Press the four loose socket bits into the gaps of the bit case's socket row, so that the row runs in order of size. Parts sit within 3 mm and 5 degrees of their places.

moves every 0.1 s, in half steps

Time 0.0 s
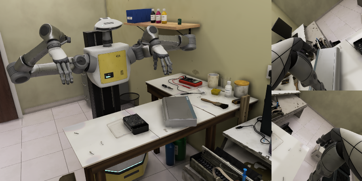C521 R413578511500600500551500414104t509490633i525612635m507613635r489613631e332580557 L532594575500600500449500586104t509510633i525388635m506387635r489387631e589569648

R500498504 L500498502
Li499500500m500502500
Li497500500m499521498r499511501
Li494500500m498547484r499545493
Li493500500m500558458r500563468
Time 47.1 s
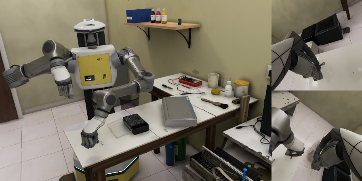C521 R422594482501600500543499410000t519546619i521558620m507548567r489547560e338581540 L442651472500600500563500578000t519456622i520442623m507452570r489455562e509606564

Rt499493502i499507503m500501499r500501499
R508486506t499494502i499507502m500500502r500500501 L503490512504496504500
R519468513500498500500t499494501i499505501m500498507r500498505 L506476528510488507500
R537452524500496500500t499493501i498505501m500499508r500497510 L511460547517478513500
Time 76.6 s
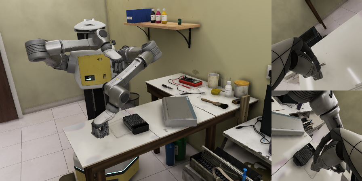C521 R472593561500600500571500429000t519543619i521557620m507549566r489547559e371549543 L451651491500600500588500548000t519455623i520443624m507452569r489455562e518565568

Rt499496502i499504502m500499504r500499503
Rt502510496i502490494m500499506r500498504
Rt505523490i504479487m500499504
Rt505525488i504477485m500500501r500500501
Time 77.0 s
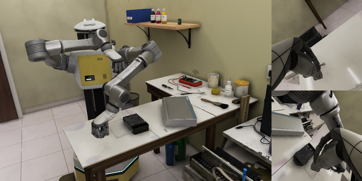C521 R472593561500600500571500429000t519545619i522555619m507548571r489545562e371549543 L451651491500600500588500548000t519455623i520443624m507452569r489455562e518565568

Rt503517492i502485491m500500497r500501497
Rt502510496i502490495r500501497
Rt501505498i502496498m500500497
Rt500499501i501502501m500501497r500501498
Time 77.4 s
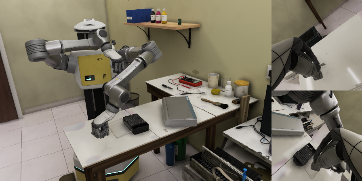C521 R472593561500600500571500429000t519545619i521555619m507548568r489546560e371549543 L451651491500600500588500548000t519455623i520443624m507452569r489455562e518565568

Rt498493502i499507503m500501497r500501498
Rm500501501r500500501
Rt500498501i499501501m500499504r500499504
Rt502513495i502488493m500499506r500498505
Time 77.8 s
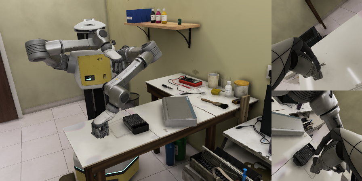C521 R472593561500600500571500429000t518539621i520561622m507548567r489547560e371549543 L451651491500600500588500548000t519455623i520443624m507452569r489455562e518565568

Rt505524489i505478486m500499503r500499503
Rt505524488i504479486m500501500r500500499
Rt504517492i503485491m500500497r500501497
Rt502511495i503490494m500500497
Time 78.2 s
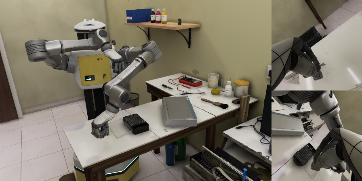C521 R472593561500600500571500429000t519545619i520555619m507548569r489546561e371549543 L451651491500600500588500548000t519455623i520443624m507452569r489455562e518565568

Rt501505498i502496498m500501497r500501497
Rt500499500i501501501m500501497
Rt499494502i500507503m500501497r500501498
Rt499494502m500500501r500500501
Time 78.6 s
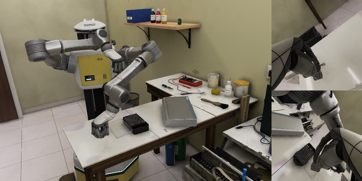C521 R472593561500600500571500429000t519543620i521558621m507549565r489547558e371549543 L451651491500600500588500548000t519455623i520443624m507452569r489455562e518565568

Rt499498501i499503501m500499505r500499504
Rt502512495i502488493m500499506r500498505
Rt505523489i505478486r500499503
Rt505524488i504478485m499500500r500500499
